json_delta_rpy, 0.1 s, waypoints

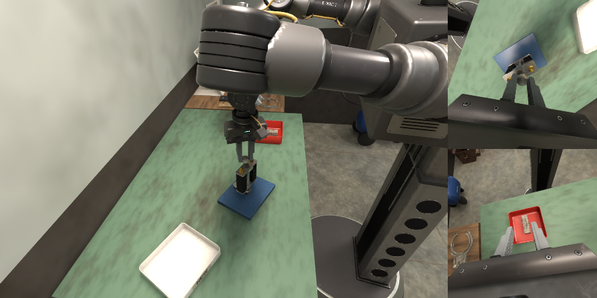R 483 -154 181, -64 -8 -77, -12 99 0, 36. L 442 220 182, 0 1 -100, 87 49 1, 22. Camera 299 743 640, 29 -73 -62, -94 -32 -7

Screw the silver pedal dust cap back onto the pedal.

{"right": {"position": {"x": -0.3, "y": 0.3, "z": -0.6}, "rotation": {"roll": 0.3, "pitch": -0.3, "yaw": 0.1}}, "left": {"position": {"x": -3.7, "y": -5.1, "z": -8.0}, "rotation": {"roll": -0.4, "pitch": 0.5, "yaw": 2.2}, "grip": 0.00}}
